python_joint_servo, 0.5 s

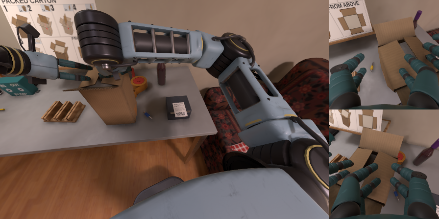R joints 101 21 -77 108 -125 96 -11, 528 -4 288, 76 3 -65, 4 -100 1, 27, tips 19 -20 131, 19 23 131, -19 21 131, -19 -16 129. L joints 88 54 -65 109 -99 64 -71, 569 126 286, 61 -47 -64, -61 -79 0, 84, tips 19 51 131, 19 -50 131, -19 -50 131, -19 43 131. Torso joints 596. Base. Head -23 52. Camera 122 -28 510, 57 -25 -79, -39 -92 0
right.servo_j([1.758, 0.360, -1.351, 1.886, -2.185, 1.683, -0.189])
right.gripper.move(0.027)
right.move_thumb(0.019, -0.020, 0.131)
right.move_index(0.019, 0.023, 0.131)
right.move_middle(-0.019, 0.021, 0.131)
right.move_ring(-0.019, -0.016, 0.129)
left.servo_j([1.537, 0.946, -1.138, 1.903, -1.724, 1.124, -1.246])
left.gripper.move(0.084)
left.move_thumb(0.019, 0.051, 0.131)
left.move_index(0.019, -0.050, 0.131)
left.move_middle(-0.019, -0.050, 0.131)
left.move_ring(-0.019, 0.043, 0.131)
torso.move(0.596)
base.move(0.000, 0.000, 0.000)
head.move(-0.404, 0.902)

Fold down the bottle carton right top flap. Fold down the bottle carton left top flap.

right.servo_j([1.799, 0.414, -1.248, 1.620, -2.070, 1.483, -0.615])
right.gripper.move(0.000)
right.move_thumb(0.019, -0.008, 0.127)
right.move_index(0.019, 0.003, 0.125)
right.move_middle(-0.019, 0.003, 0.125)
right.move_ring(-0.019, -0.002, 0.124)
left.servo_j([1.673, 0.868, -1.128, 1.878, -1.673, 1.231, -1.174])
left.move_thumb(0.019, 0.050, 0.131)
left.move_middle(-0.019, -0.051, 0.131)
left.move_ring(-0.019, 0.057, 0.130)
